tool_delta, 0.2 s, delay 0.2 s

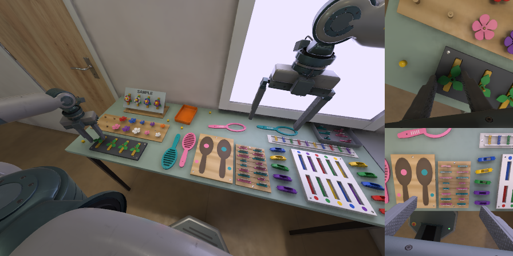R 269 296 306, 0 100 0, 93 0 -36, 128. L -519 555 429, 0 100 0, 96 0 29, 49. Base. Camera 592, 0 74 68, 100 0 0

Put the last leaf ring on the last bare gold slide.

R500500500 L500500503500500500497 B500500500
